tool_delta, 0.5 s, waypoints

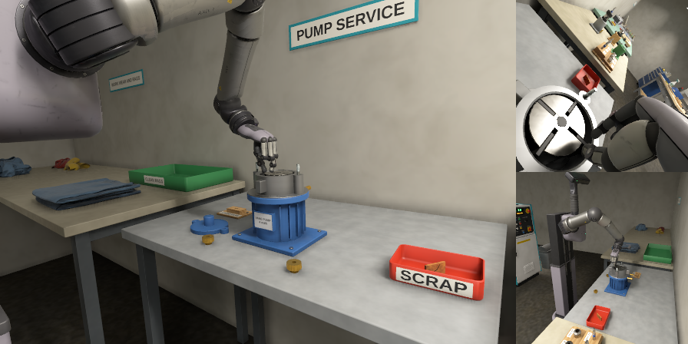R 19 105 726, 10 99 -8, 71 -13 -70, 4, tips 13 26 104, 14 49 106, 6 37 57, -8 35 50. Base. Camera 292, -1 15 99, 100 5 0

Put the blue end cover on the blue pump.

R500503479500500500501t500501501i499502500m500500505r500499505 B500500500
